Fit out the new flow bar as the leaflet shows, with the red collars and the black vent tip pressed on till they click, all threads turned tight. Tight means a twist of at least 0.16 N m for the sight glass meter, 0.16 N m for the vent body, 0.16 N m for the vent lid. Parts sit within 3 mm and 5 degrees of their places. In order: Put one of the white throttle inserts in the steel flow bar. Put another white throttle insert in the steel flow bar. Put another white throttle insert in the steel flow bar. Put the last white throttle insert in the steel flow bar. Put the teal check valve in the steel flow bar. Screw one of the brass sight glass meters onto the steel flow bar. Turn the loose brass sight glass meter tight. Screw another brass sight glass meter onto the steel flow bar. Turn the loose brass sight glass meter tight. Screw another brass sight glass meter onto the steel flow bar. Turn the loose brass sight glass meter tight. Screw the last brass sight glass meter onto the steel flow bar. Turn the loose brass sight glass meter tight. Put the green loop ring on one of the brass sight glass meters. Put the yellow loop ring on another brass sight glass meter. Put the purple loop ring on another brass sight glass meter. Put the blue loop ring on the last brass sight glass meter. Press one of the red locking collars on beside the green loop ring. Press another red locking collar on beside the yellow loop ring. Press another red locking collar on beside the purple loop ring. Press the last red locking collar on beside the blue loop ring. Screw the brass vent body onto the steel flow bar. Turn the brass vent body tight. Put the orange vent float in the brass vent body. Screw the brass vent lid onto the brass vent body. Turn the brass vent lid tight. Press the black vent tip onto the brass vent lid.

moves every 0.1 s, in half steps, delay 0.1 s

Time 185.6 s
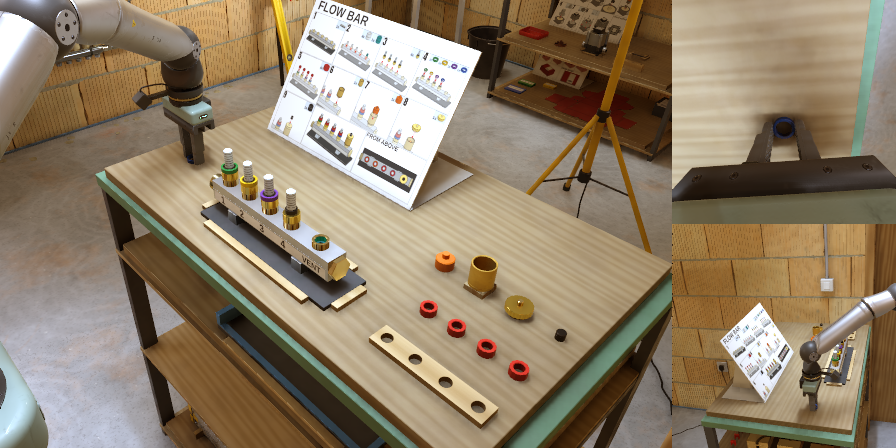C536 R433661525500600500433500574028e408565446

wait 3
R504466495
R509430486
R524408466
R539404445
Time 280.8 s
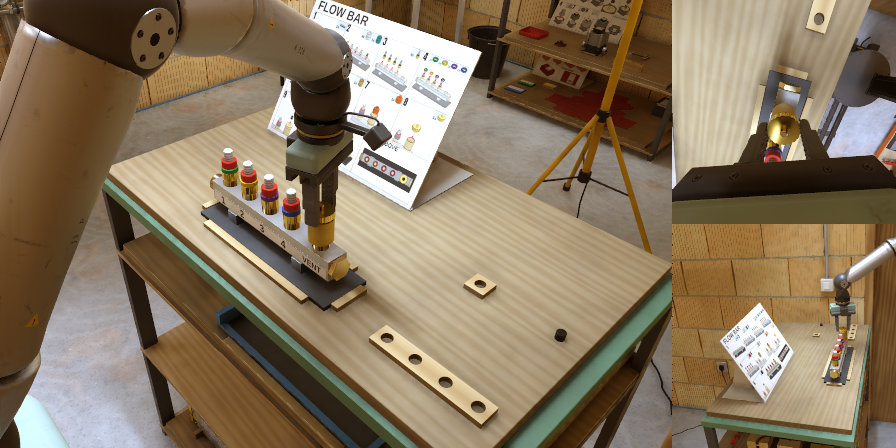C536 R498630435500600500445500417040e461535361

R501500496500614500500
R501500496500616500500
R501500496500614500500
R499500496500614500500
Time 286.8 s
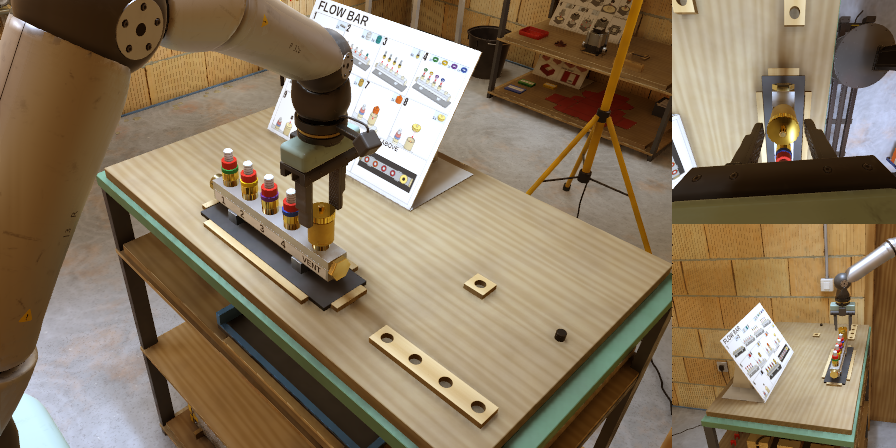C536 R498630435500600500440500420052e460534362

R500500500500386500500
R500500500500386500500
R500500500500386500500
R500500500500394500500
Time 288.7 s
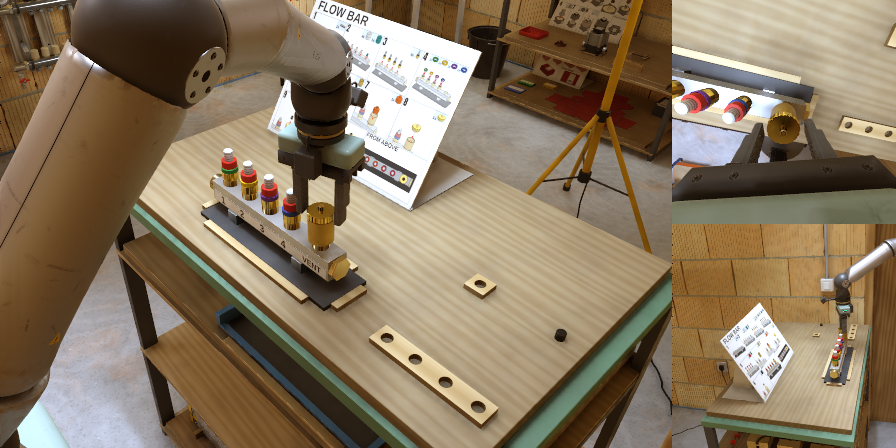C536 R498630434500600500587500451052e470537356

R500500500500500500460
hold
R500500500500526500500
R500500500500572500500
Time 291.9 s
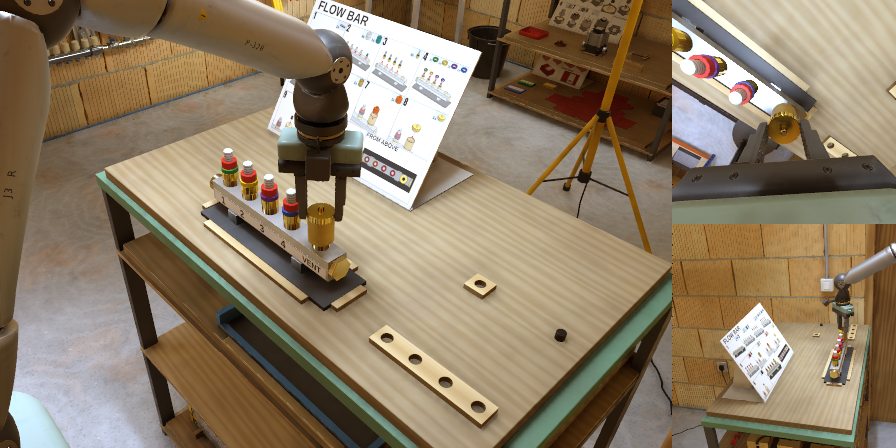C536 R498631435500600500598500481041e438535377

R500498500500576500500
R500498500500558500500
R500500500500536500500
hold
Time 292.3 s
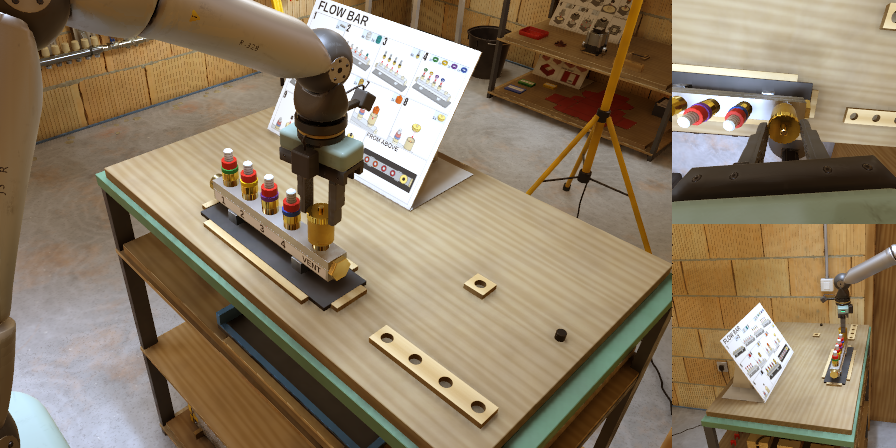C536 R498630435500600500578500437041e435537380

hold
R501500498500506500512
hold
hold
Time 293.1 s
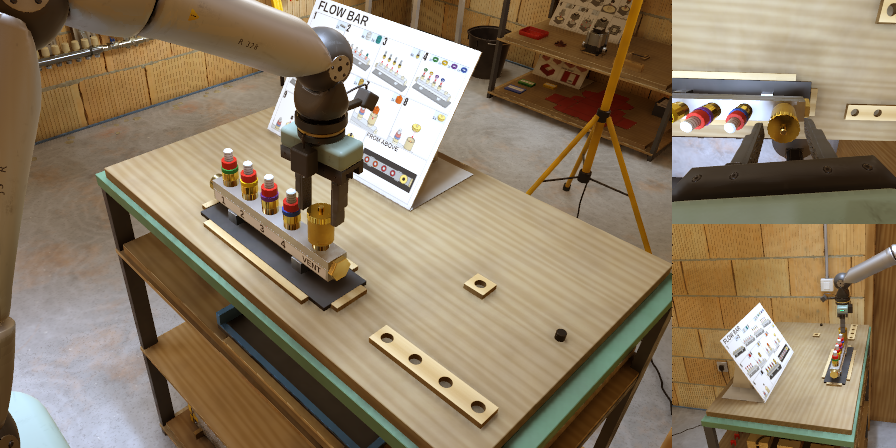C536 R498629435500600500577500436052e435537380

R538436485500426500500
R571452474500404500478
R599480466500396500500
R613506461500394500500
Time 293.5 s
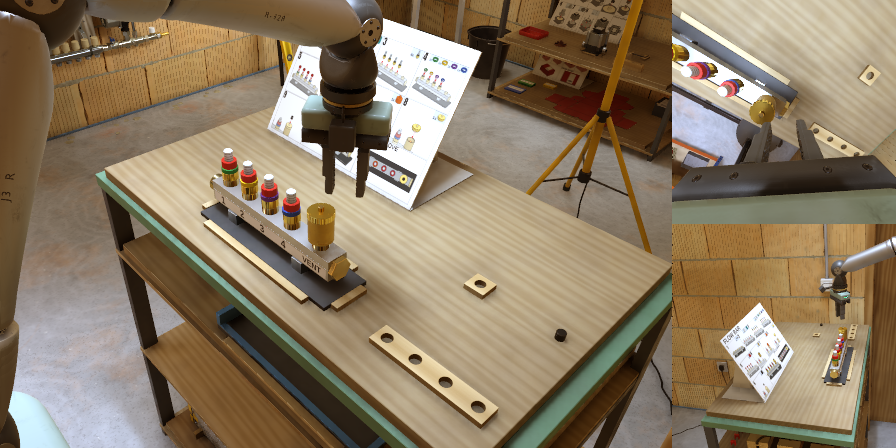C536 R509617431500600500600500491030e440534375

R618526460500394500500
R616538459500392500500
R611544460500392500500
R611548460500394500500
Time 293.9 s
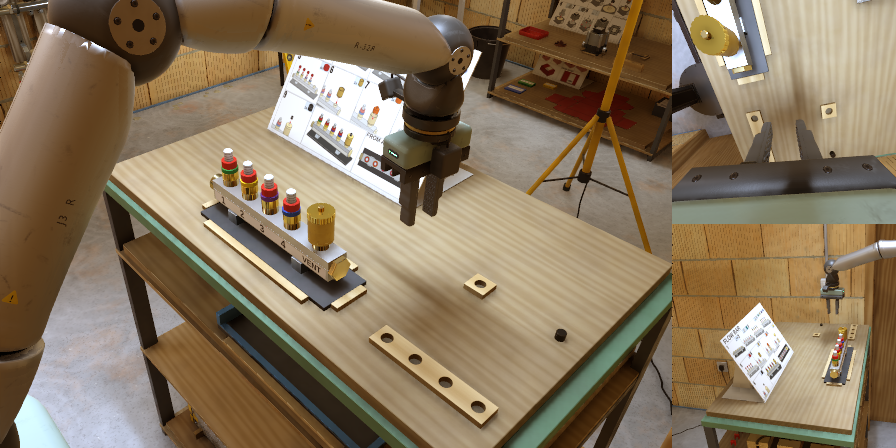C536 R535623422500600500575500566030e459541374

R611552462500394500500
R608556463501392498500
R606560463501392498500
R604562462500396500500
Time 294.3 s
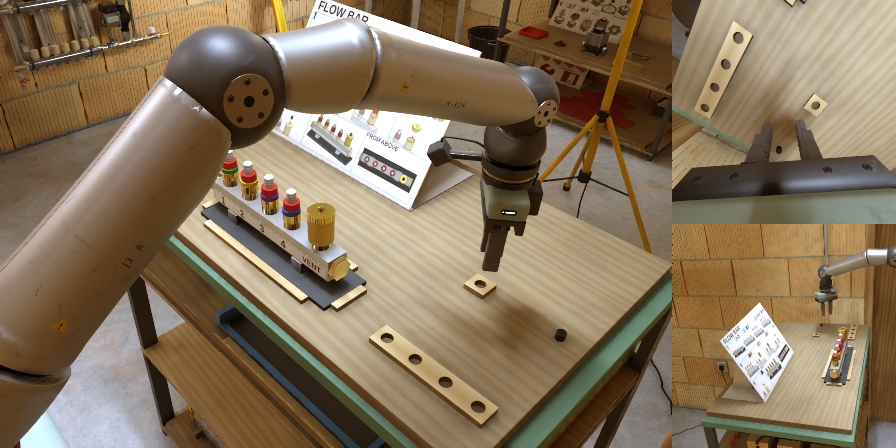C536 R559635413500600500504500600030e479553372

R601568465500408500500
R592570468503422499500
R569562476503442499500
R545550485501462498500
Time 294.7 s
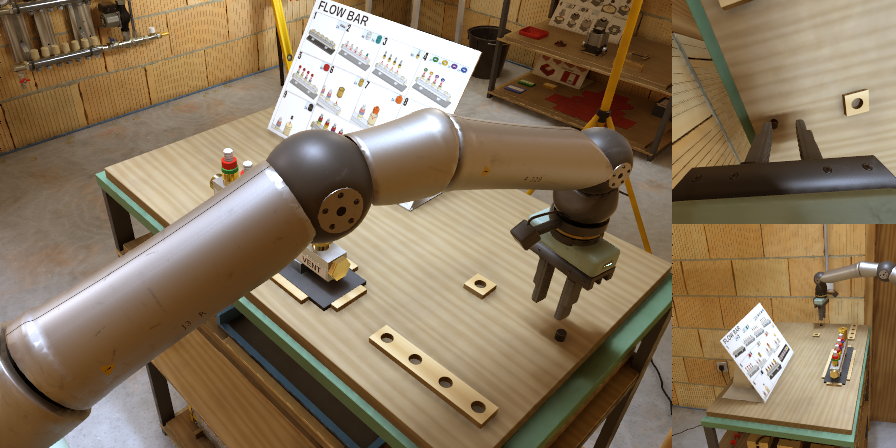C536 R580650405499600500443499582030e498574367

R521530494498480499500
hold
hold
hold
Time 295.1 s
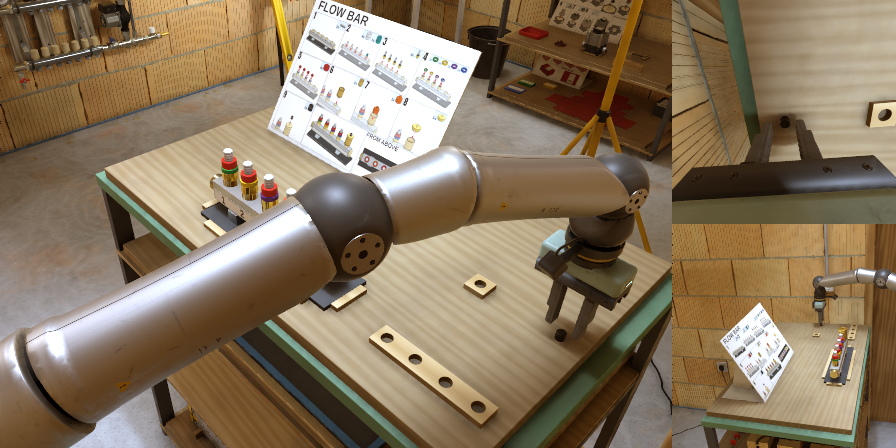C536 R584655404500600499432500574030e503584366

R499512504
R499524504
R499526502
R499518502503500499500
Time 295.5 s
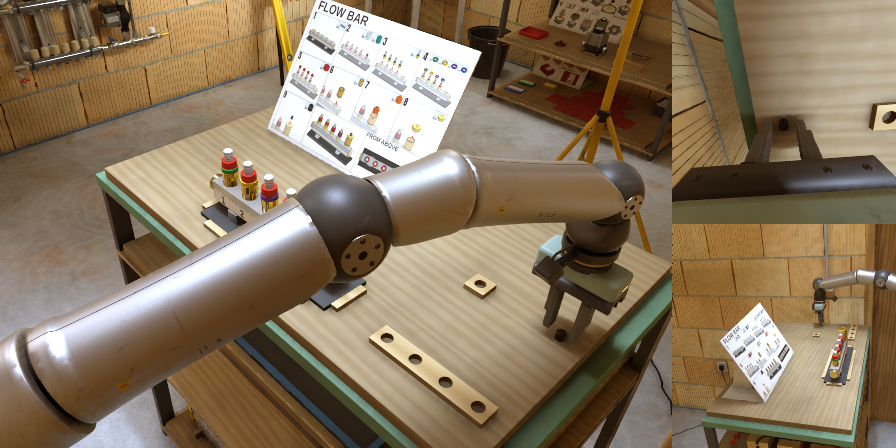C536 R584659404500600499433500574030e503585366

R499510502
R500502500500500500500
hold
R500500500500500500470
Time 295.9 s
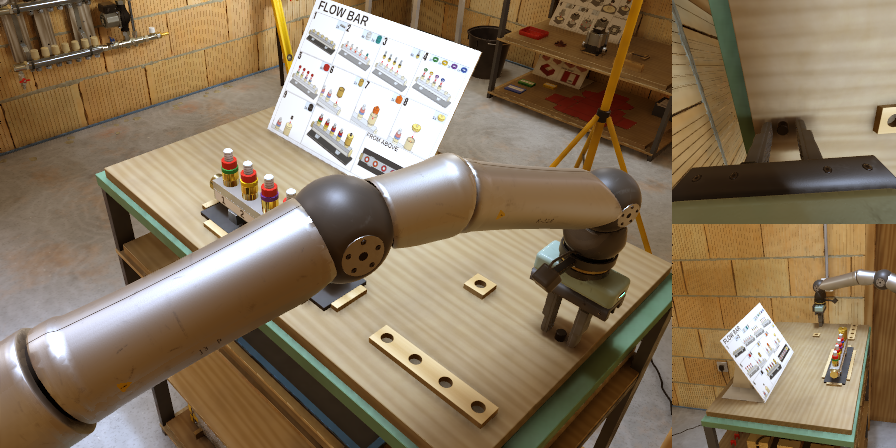C536 R584660405500600500433500574030e503585366

hold
hold
hold
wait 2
R484476505
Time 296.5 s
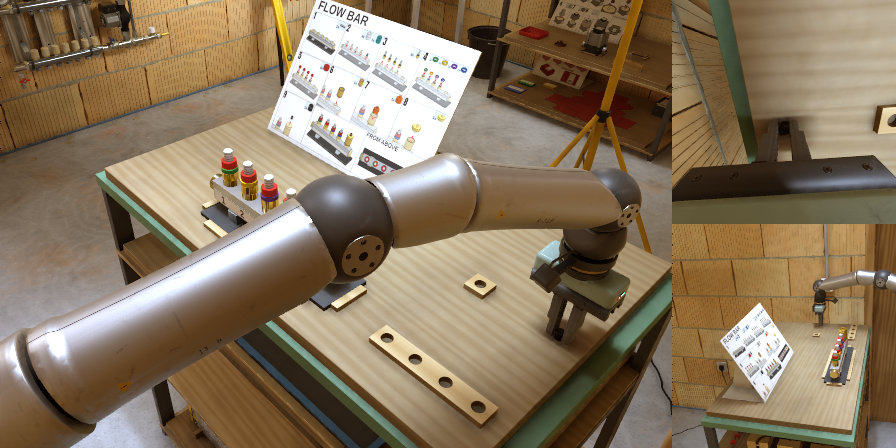C536 R584660405500600500433500574014e503585366

R463452511
R436438522
R418440528
R406438533
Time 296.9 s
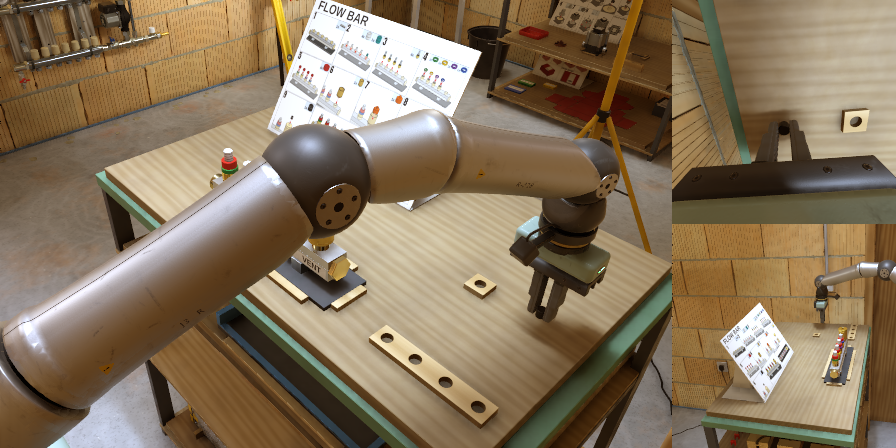C536 R576652407500600501433500574014e497572367

R403442534
R403446534
R401448535
R399450535
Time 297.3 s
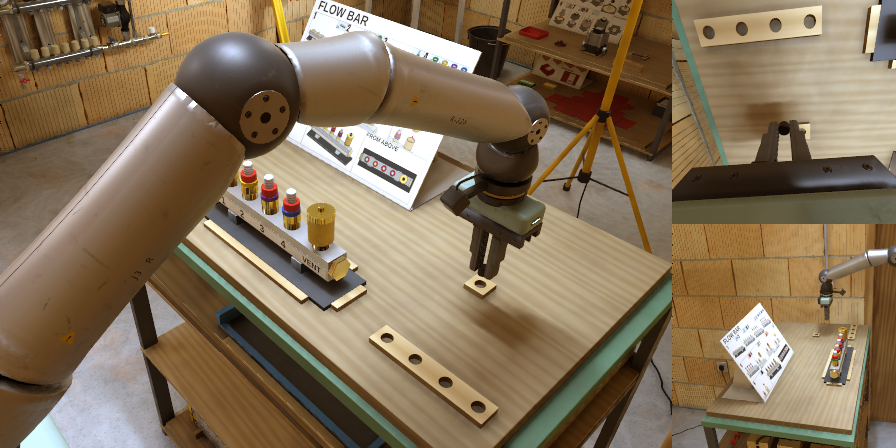C536 R552638416501600500433500574014e482553368

R399454535
R398456537
R396458536
R396462536
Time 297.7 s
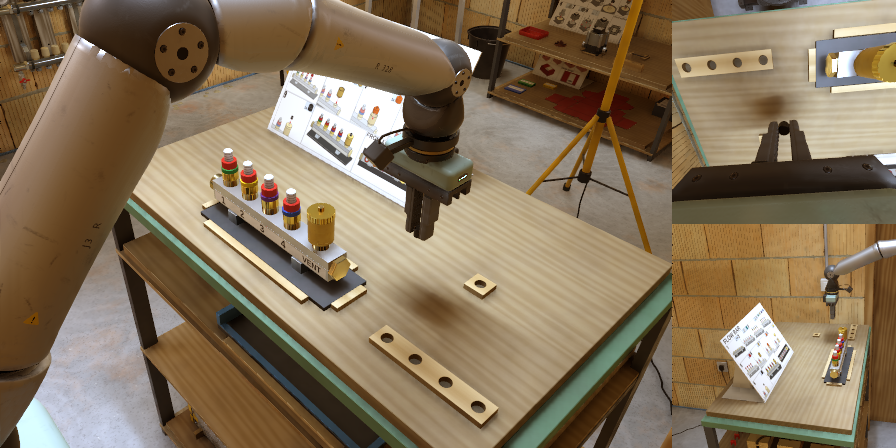C536 R530628424501600501433500574014e467541367

R394466536
R396474536
R402486536
R426506527
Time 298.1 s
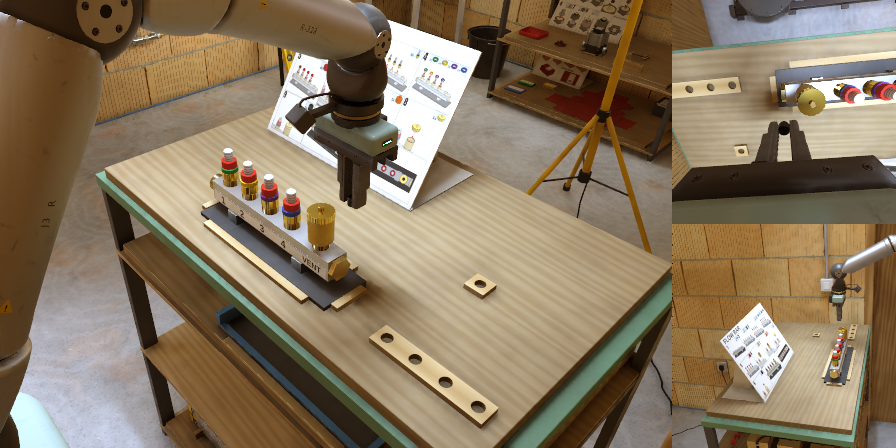C536 R507621432501600500432500574014e454533365

R455520515
R481516507
hold
hold
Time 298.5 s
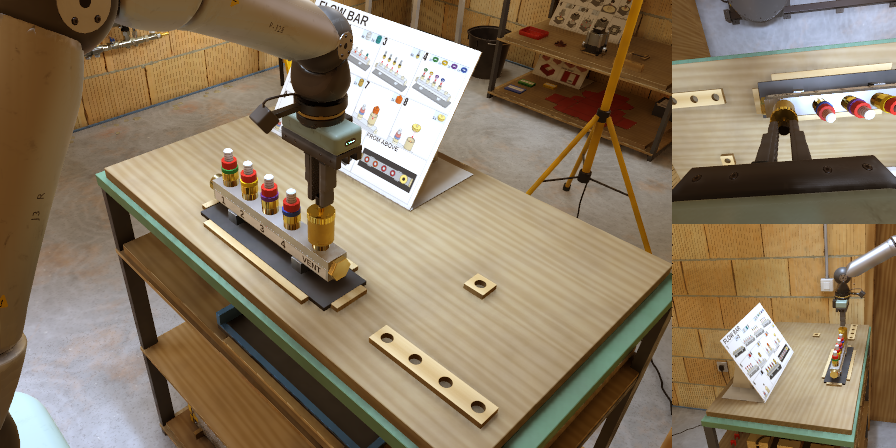C536 R498624435500600500433500574014e450532365

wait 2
R502502501
R501504503
R501506503
R500506500
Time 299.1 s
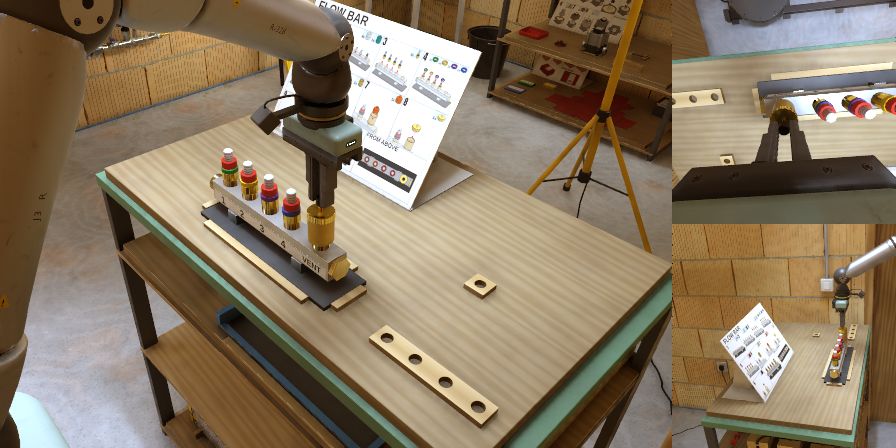C536 R498624435500600500433500574014e450532366

R500508500
R500512500
R502522501
R502532501
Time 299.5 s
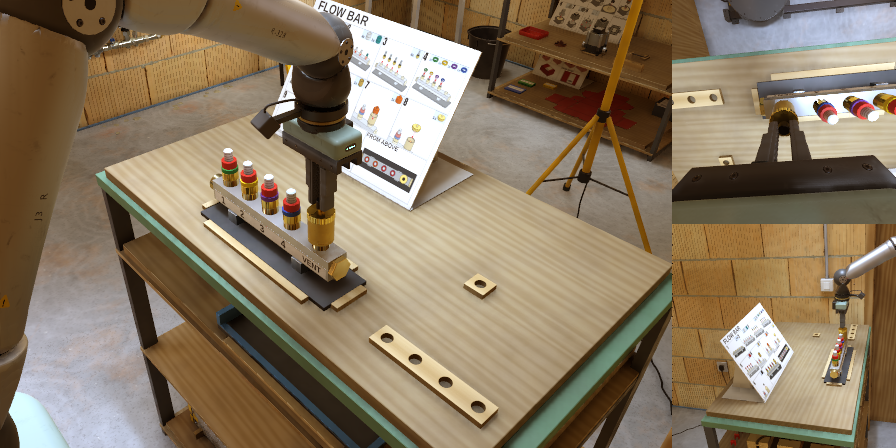C536 R498626435500600500433500574014e450532366

R500536500
R500532500
hold
R500532500
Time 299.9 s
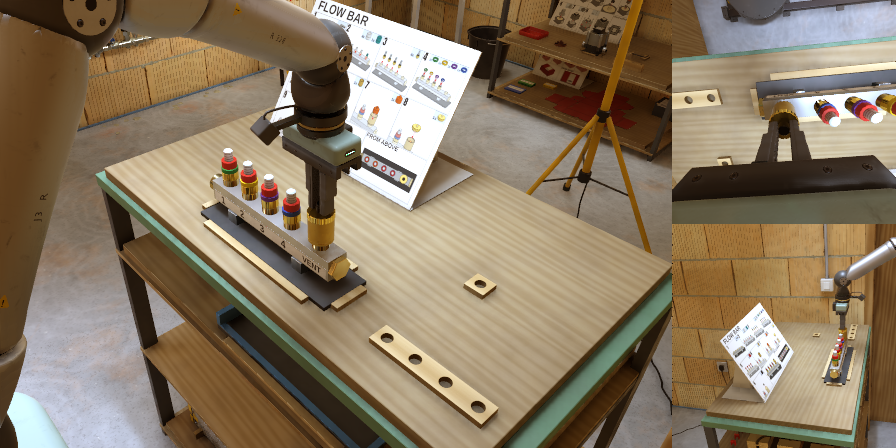C536 R498628435501600501433500574014e451533367

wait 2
R500524500
R500516500
R500510500
R500502500
R500500500
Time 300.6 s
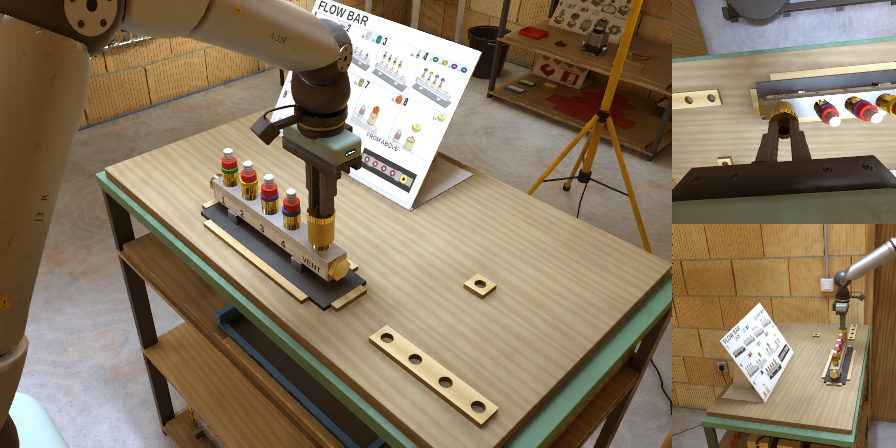C536 R498627435500600501433500574014e451533366

R500498500
hold
hold
R500498500500500500514
hold
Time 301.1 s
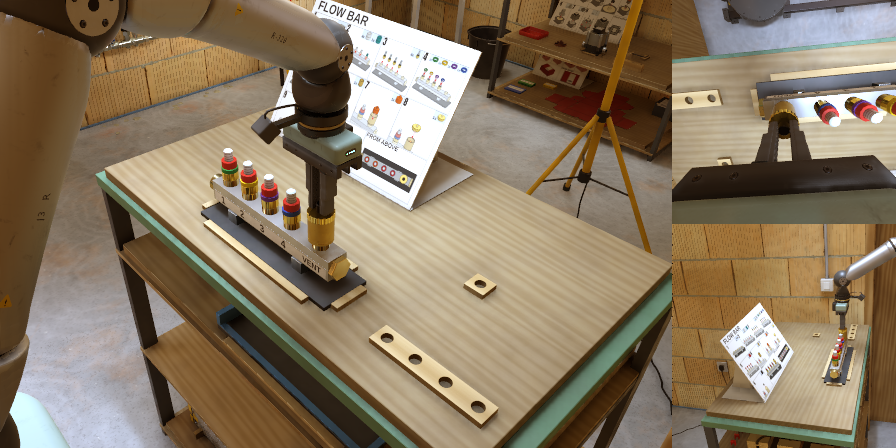C536 R498627435500600500433500574014e451533367

hold
hold
R499480497
R495446494
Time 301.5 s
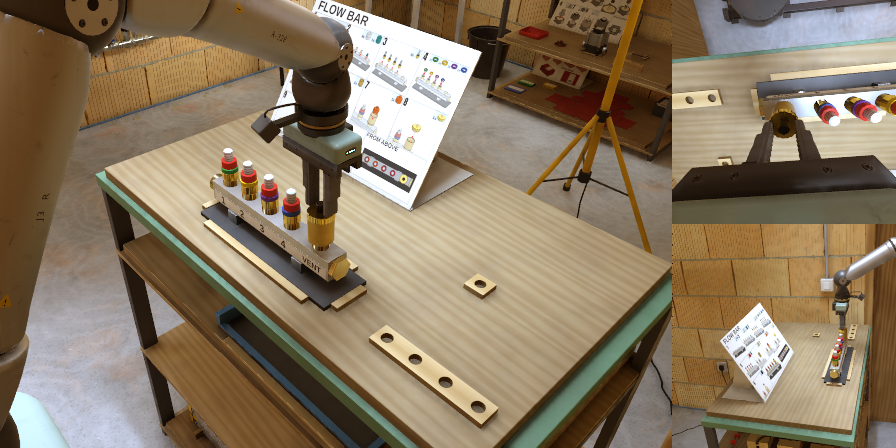C536 R498627435500600500433500574028e451533366

R484418478
R468406456
R463424446500500500522
R467462452
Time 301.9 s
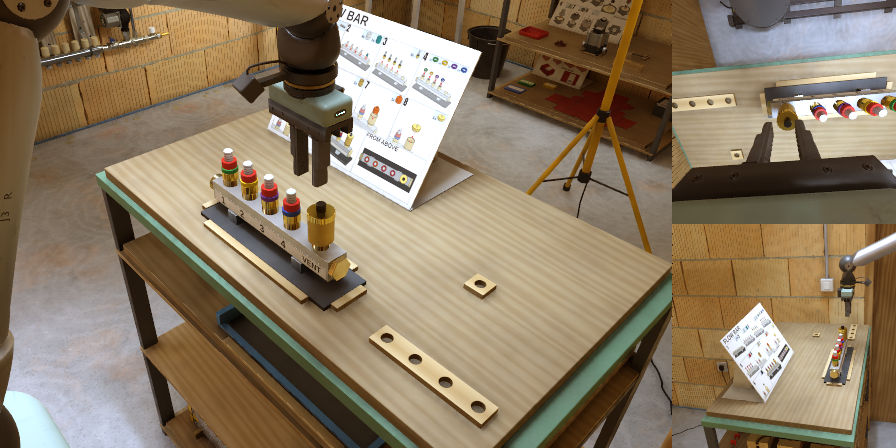C536 R494609428501600501433500574031e445527358

R478492470497500501500
R492500487
R499502497
hold
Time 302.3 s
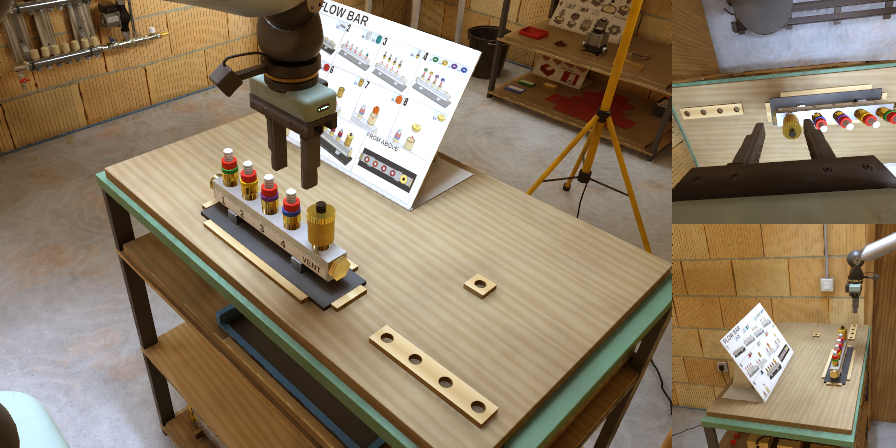C536 R490606423500600500432500574050e440524351

hold
hold
hold
hold
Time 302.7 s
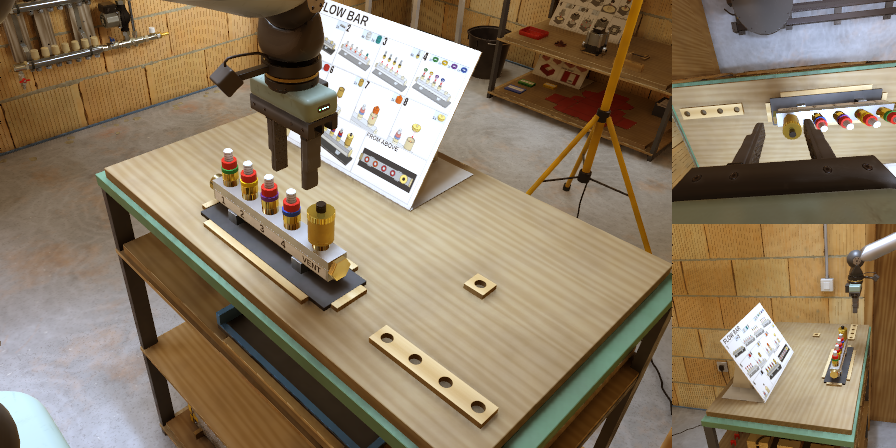C536 R490606423500600500433500574050e440524351

hold
hold
hold
hold
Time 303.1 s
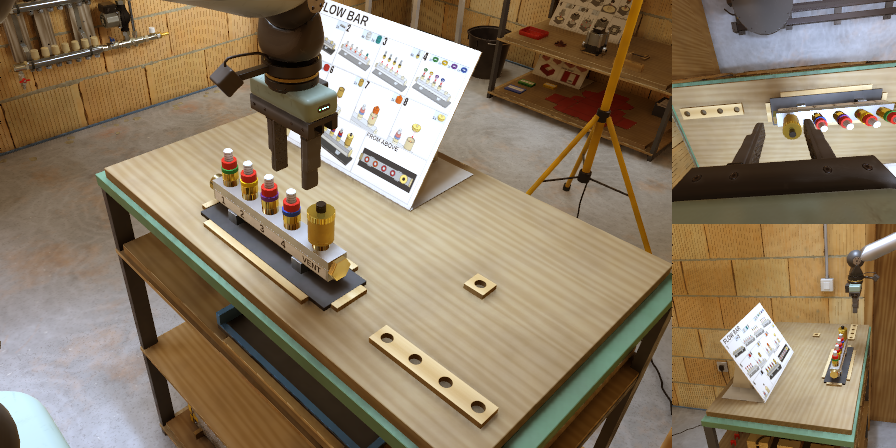C536 R490606423500600500433500574050e440524351

done
